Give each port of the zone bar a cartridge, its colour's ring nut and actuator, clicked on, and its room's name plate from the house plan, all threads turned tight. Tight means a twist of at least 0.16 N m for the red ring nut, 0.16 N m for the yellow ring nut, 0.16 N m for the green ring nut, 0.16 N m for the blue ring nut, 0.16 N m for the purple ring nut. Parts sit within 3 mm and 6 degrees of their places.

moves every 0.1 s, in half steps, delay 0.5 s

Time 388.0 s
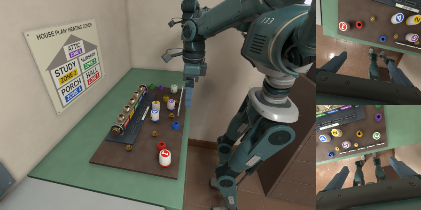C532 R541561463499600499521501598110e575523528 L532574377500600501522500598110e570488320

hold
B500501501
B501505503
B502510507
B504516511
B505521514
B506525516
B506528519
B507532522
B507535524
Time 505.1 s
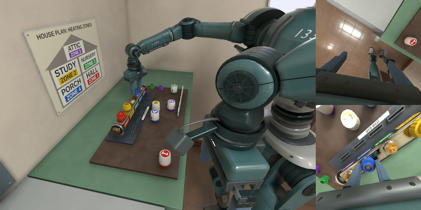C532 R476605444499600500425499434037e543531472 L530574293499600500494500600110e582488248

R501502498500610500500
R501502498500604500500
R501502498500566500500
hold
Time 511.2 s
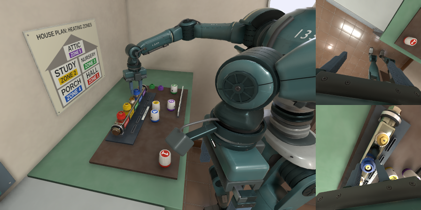C532 R476605443499600499597501526036e544532473 L530574293499600500494499600110e583488248

R502500501500616500500
R502500501500618500500
R502500501500616500500
R502500501500616500500
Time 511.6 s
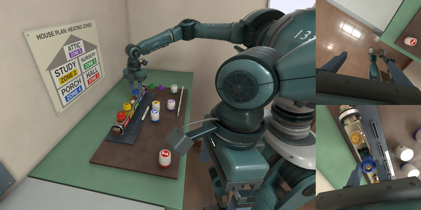C532 R476605443499600499584500446036e543532472 L530574293499600500494499600110e582488248

R502500501500616500500e498494499
R502500501500616500500
R502500501500618500500
R502500501500616500500
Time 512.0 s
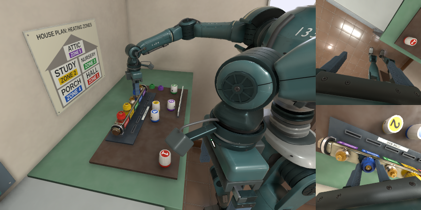C532 R476606443499600499516499401036e543532472 L530574293499600500494500600110e582487248

R503500499500616500500
R503500499500616500500e500492500
R503500499500616500500
R501500498500616500500
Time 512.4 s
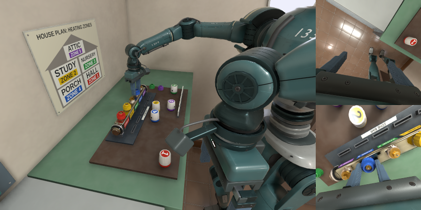C532 R476606444499600499438499422036e543531472 L530574293499600500494500600110e582487248

R501500498500616500500
R501500498500616500500
R501500498500608500500
R500500500500568500500
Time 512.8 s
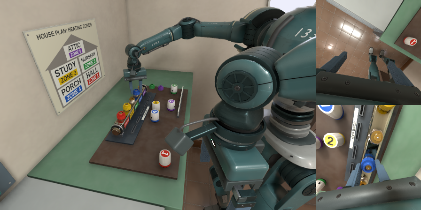C532 R476606444499600499400499494036e543530472 L530574293499600500494499600110e582487248

R500500500500528500500
hold
hold
R500500500500498500510
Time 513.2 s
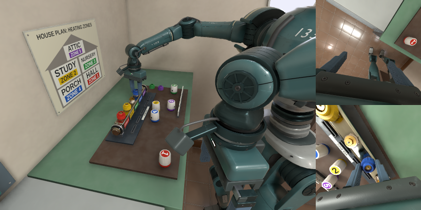C532 R476606444499600499427500569036e543531472 L530574293499600500494500600110e582487248

R500500500500498500509
R500500500500500500500
hold
R500500500500492500500
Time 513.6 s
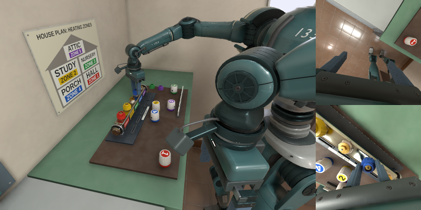C532 R476606444499600499436500577036e543531472 L530574293499600500494500600110e582487248

R500500500500454500500
R500500500500412500500
R500500500500390500500e502494501
R500500500500384500500
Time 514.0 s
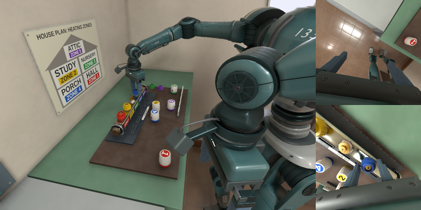C532 R476606443499600499436500577045e543531472 L530574293499600500494500600110e582487248

R498500499500384500500
R498500499500384500500
R500500500500384500500
R500500500500384500500
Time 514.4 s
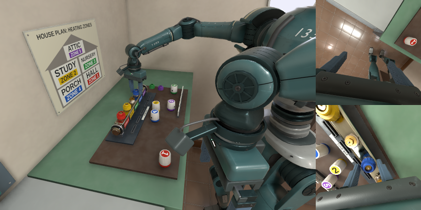C532 R476606444499600499406500534045e543531472 L530574293499600500494500600110e582487248

R500500500499382502500
R500500500499384502500
R500500500500384500500
R500500500500384500500e500496500
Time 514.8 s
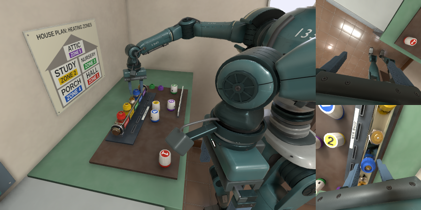C532 R476606443500600499411499454045e543531472 L530574293499600500494500600110e582487248

R500500500500384500500
R500500500500384500500
R500500500500384500500
R500500500500384500500
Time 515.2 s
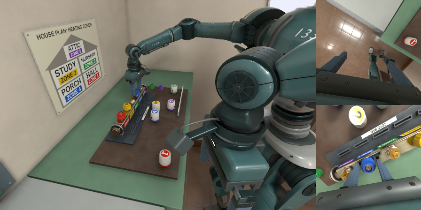C532 R476606443499600499475499403045e544532472 L530574293499600500494500600110e582487248

R500500500500386500500
R500500500500386500500
R502500501500384500500
R502500501500382500500e498496499
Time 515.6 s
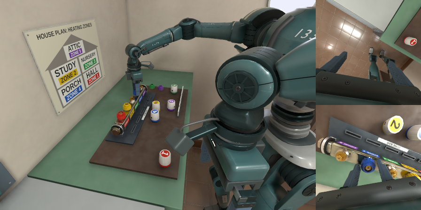C532 R476606443499600499556500417045e543532472 L530574293499600500494500600110e582488248

R500500500500384500500
R498500499500384500500
R500502500500384500500
R500500500500384500500
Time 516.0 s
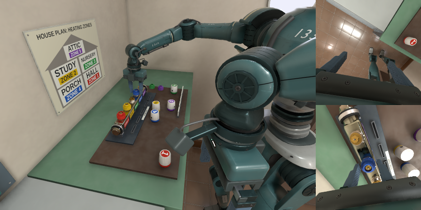C532 R476606443499600499599501485045e544533473 L530574293499600500494499600110e582488248

R502500501500384500500
R500500500500382500500
R499500502500384500500
R499500502500392500500
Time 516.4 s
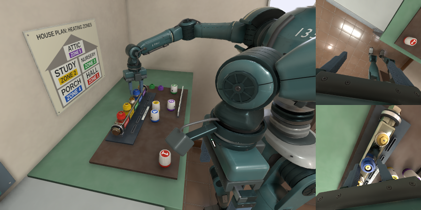C532 R476606443499600499577501563045e544533473 L530574293499600500494499600110e582487248

R500500500500432500500e500496500
R500500500500474500500
hold
hold
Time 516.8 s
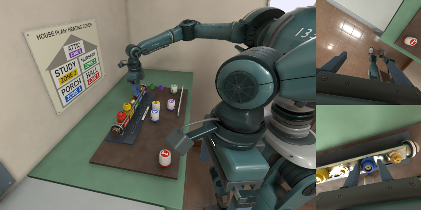C532 R476606443499600499505501600045e544534473 L530574293499600500494500600110e582487248

R500500500500500500460
R500500500500500500460
R500500500500500500460
R500500500500500500463
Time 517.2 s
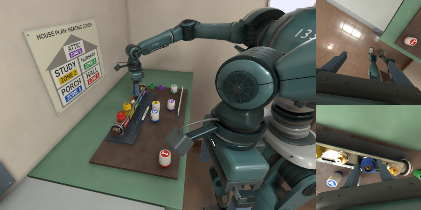C532 R476606443499600499474501597045e544533473 L530574293499600500494500600110e582488248

R500500500500508500500
R500500500500546500500
R500500500500588500500
R500500500501610498500
R500500500501616498500
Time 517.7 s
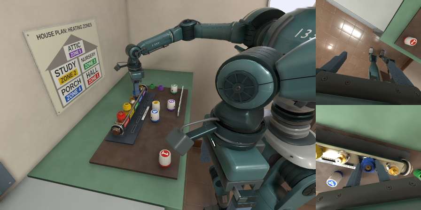C532 R476606443499600499474501597036e544533473 L530574293499600500494499600110e582488248

R500500500500616500500e500492500
R500500500500616500500
R500500500500616500500
R500500500501616498500
